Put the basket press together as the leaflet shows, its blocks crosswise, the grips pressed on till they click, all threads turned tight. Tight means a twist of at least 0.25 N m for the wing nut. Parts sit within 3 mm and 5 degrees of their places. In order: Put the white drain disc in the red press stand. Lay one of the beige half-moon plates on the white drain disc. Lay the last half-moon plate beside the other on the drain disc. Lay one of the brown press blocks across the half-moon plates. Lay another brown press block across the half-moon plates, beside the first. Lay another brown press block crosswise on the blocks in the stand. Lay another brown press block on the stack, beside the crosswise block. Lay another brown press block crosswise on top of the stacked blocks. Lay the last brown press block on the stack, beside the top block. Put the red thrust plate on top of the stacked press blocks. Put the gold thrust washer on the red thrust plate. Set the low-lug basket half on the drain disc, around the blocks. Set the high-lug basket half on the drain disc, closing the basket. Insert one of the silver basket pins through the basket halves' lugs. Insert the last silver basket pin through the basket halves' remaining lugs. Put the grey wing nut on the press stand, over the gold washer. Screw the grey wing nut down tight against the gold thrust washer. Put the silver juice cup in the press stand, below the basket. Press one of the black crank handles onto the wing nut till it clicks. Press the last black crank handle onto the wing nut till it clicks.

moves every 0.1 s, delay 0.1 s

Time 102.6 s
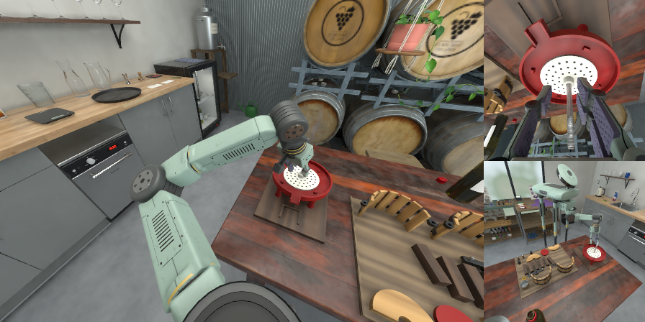C538 R548591352537588530437500578038e445576320 E500540

R528512450495515508500e528494519
R532516448495517509500e536493522
R532516450495517508500
R531515451496516508500
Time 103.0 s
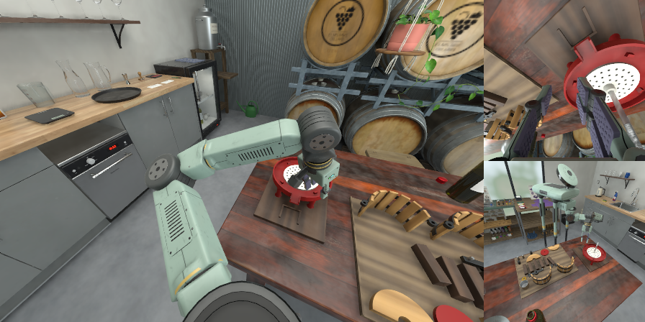C538 R559594332533593517455499589038e456572327 E500540

R531516449496516509512
R531516449497516509500
R531517451498516508528
R531517450498516509500
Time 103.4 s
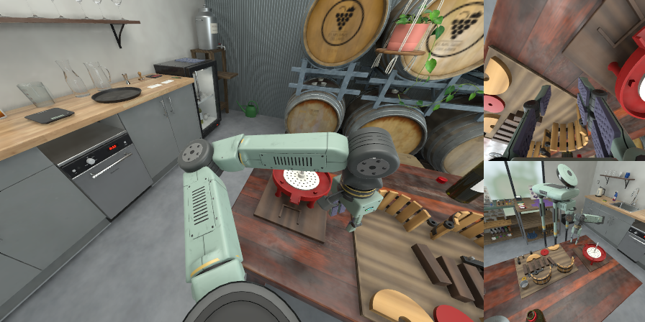C538 R572600311523597506477500597044e476566335 E500540

R531517451498516509516
R531516451499516509500
R529516453500515508500
R525514458501513507500
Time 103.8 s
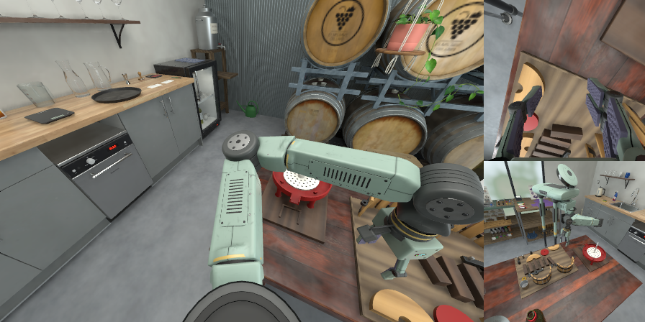C538 R586608289510600500501500600068e504562337 E500540

R520511467500511505500
R515508476500508503500
R509505486500505502500
R504502494
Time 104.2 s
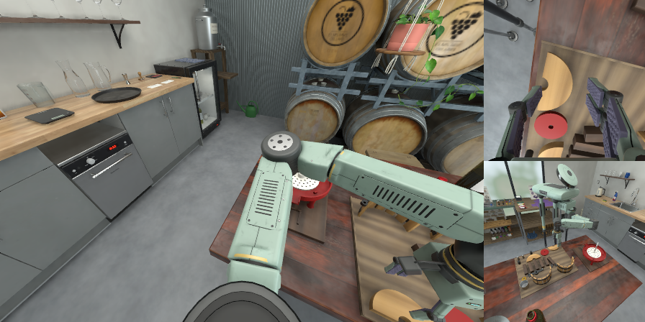C538 R595613275501600500517500599068e526561334 E500540

hold
hold
R501514500
R502527499500499500500
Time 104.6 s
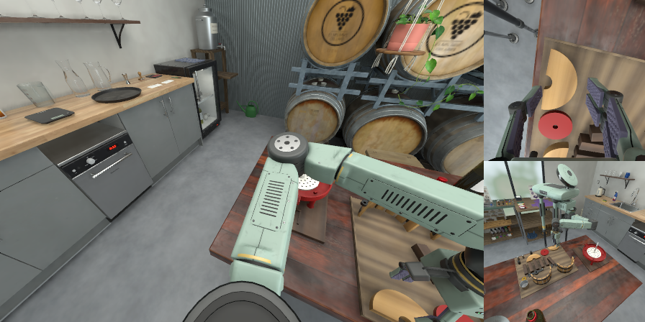C538 R596613273500600500519500598068e528561333 E500540

R502530499
R501523499
R500516500
R500512500
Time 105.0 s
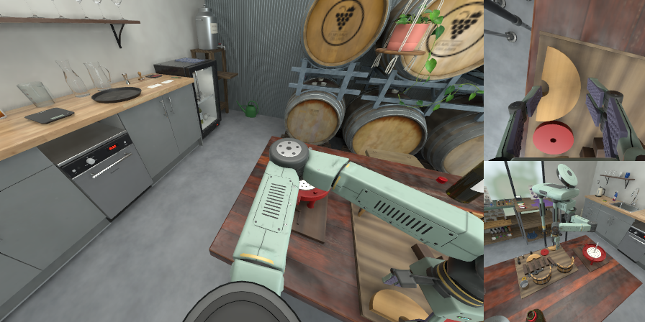C538 R596624273500600500518500598068e529566333 E500540

R500506500
hold
R500500500
R500500500500500500474
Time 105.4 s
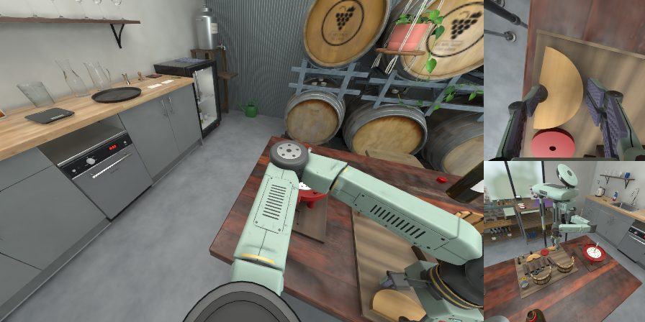C538 R596627273500600500518500598068e529567333 E500540

hold
hold
hold
hold
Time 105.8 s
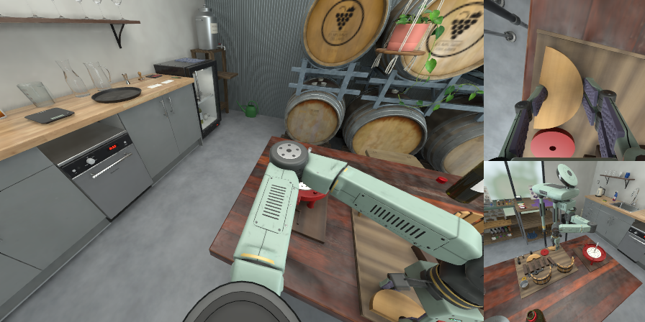C538 R596627273500600500518500598053e529567333 E500540

hold
hold
hold
hold
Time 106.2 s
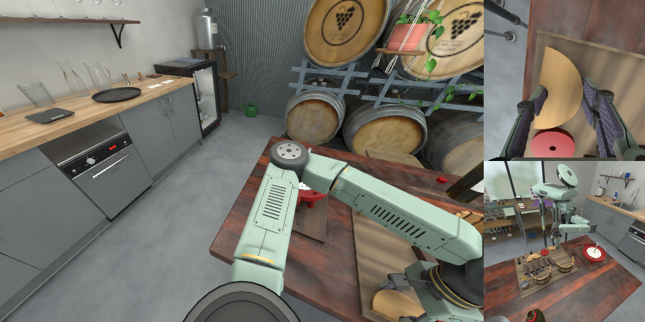C538 R596627273500600500518500598053e529567333 E500540

hold
R499484502500499499500
R497469505500496499500
R492470512500486500500
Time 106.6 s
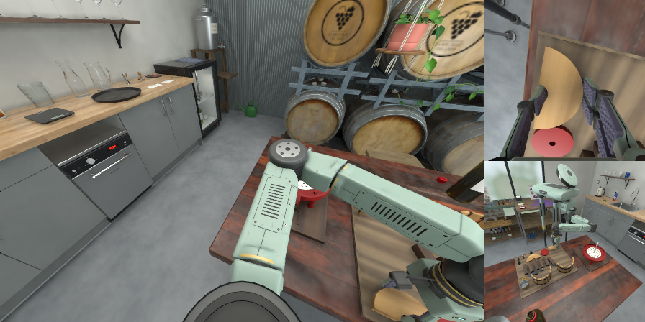C539 R596623273501600500517500599052e529566333 E500540

R488480519499475501500
R485486524499469501500
R484487526500467500500
R485487525500468500500
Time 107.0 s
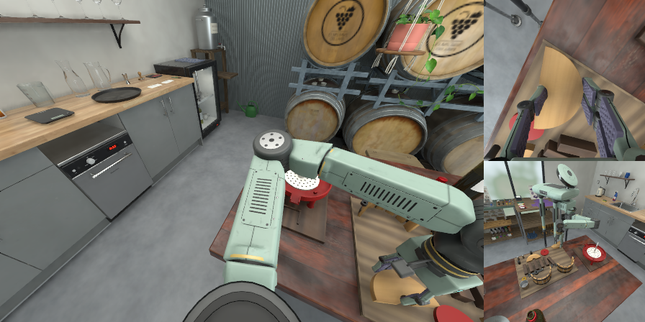C539 R591614282500600500480501598052e519560335 E500540

R484487526500468501500
R484488526500469501500
R484487526500468500500
R485487525500468500500
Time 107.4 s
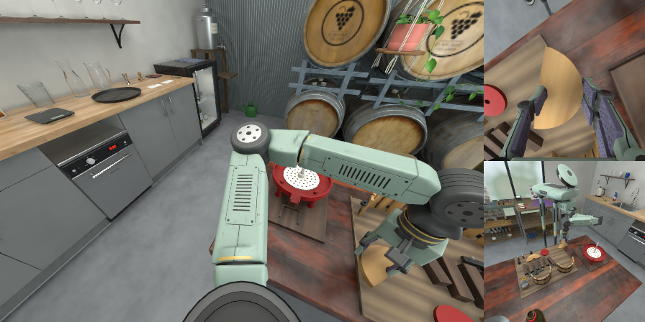C538 R584609293500600500437501578052e506555336 E500540

R484487525500468501500
R484488526500468501500
R484487526500468500500
R484487526500468500500
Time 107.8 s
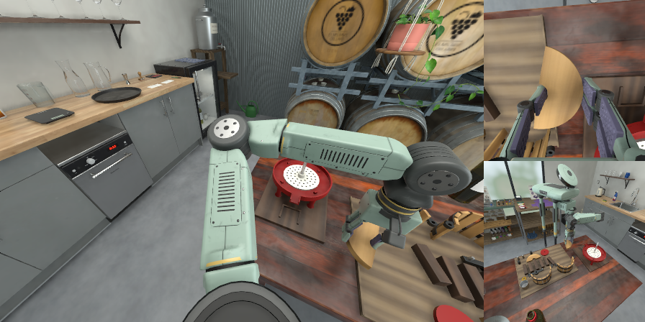C538 R577603304500600500408500540052e493550334 E500540

R484487525500469501500
R484488526500468501500
R484488526500468500500
R484490526500468500500
